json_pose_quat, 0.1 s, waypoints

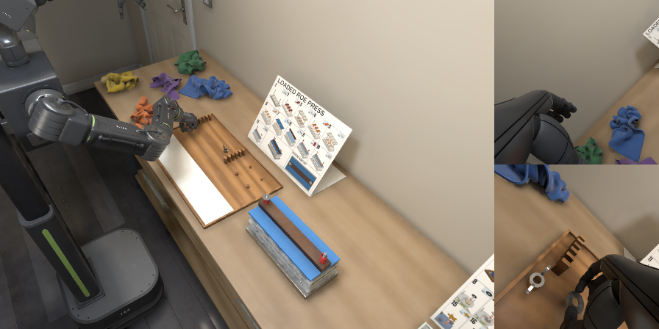R 558 32 30, 1 -1 -100, 100 0 1, 12, tips 14 22 91, 15 55 92, 5 37 53, -8 35 48, -18 35 43. L 512 347 452, 20 -2 -98, -98 9 -20, 81, tips 13 10 103, 18 -89 104, 3 -90 105, -11 -90 102, -24 -88 86. Base. Camera 78 -1148 1082, 39 58 -71, 83 -55 0
{"right": {"position": [0.558, 0.032, 0.030], "rotation": [0.005, 0.708, 0.707, 0.001], "gripper": 0.012, "thumb": [0.014, 0.022, 0.091], "index": [0.015, 0.055, 0.092], "middle": [0.005, 0.037, 0.053], "ring": [-0.008, 0.035, 0.048], "little": [-0.018, 0.035, 0.043]}, "left": {"position": [0.512, 0.347, 0.452], "rotation": [0.065, -0.669, 0.737, -0.075], "gripper": 0.081, "thumb": [0.013, 0.010, 0.103], "index": [0.018, -0.089, 0.104], "middle": [0.003, -0.090, 0.105], "ring": [-0.011, -0.090, 0.102], "little": [-0.024, -0.088, 0.086]}, "base": [0.000, 0.000, 0.000]}

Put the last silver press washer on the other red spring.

{"right": {"position": [0.529, 0.032, 0.070], "rotation": [0.000, 0.705, 0.709, -0.001], "gripper": 0.000, "thumb": [0.015, 0.027, 0.089], "index": [0.016, 0.049, 0.089]}, "left": {"rotation": [0.064, -0.669, 0.737, -0.073]}, "base": [0.000, 0.001, 0.000]}
